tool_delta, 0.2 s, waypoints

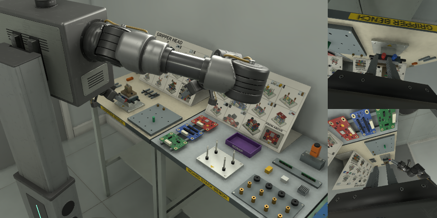R 84 666 1143, -46 71 54, -75 1 -66, 21. L -228 841 1394, 54 71 46, -60 -6 80, 24. Base. Camera 1774, -1 54 84, 100 1 0

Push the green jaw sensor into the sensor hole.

R500500500499500499500 L482467493508498574500 B500500500
